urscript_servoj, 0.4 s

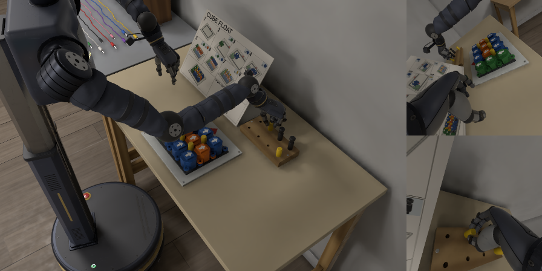R joints 44 7 -31 56 3 -63 38, 709 -157 67, 0 0 -100, 98 -21 0, 12, tips 15 34 123, 23 62 124, 6 61 124, -9 40 61, -21 39 55. L joints 69 62 -101 127 53 -37 17, 385 139 128, 0 0 -100, -50 86 0, 41, tips 15 -8 125, 15 -85 125, 6 -43 74, -10 -40 66, -21 -39 60. Torso joints 836. Camera 187 -1048 1089, 19 65 -74, 96 -28 0
servoj([0.7663, 0.1147, -0.5358, 0.9786, 0.0606, -1.0972, 0.6627]) # right
rq_move(223) # right
set_thumb([0.015, 0.034, 0.123]) # right
set_index([0.023, 0.062, 0.124]) # right
set_middle([0.006, 0.061, 0.124]) # right
set_ring([-0.009, 0.040, 0.061]) # right
set_little([-0.021, 0.039, 0.055]) # right
servoj([1.2055, 1.0833, -1.7664, 2.2229, 0.9198, -0.6473, 0.2925]) # left
rq_move(145) # left
set_thumb([0.015, -0.008, 0.125]) # left
set_index([0.015, -0.085, 0.125]) # left
set_middle([0.006, -0.043, 0.074]) # left
set_ring([-0.010, -0.040, 0.066]) # left
set_little([-0.021, -0.039, 0.060]) # left
set_torso([0.836])

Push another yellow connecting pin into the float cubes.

servoj([0.7310, 0.1851, -0.5548, 1.2629, 0.1255, -1.2942, 0.6397]) # right
rq_move(255) # right
set_thumb([0.016, 0.045, 0.120]) # right
set_index([0.022, 0.056, 0.123]) # right
set_middle([0.006, 0.055, 0.123]) # right
set_ring([-0.009, 0.040, 0.058]) # right
set_little([-0.021, 0.040, 0.052]) # right
servoj([1.2063, 1.0838, -1.7654, 2.2263, 0.9183, -0.6499, 0.2951]) # left
set_ring([-0.010, -0.040, 0.065]) # left
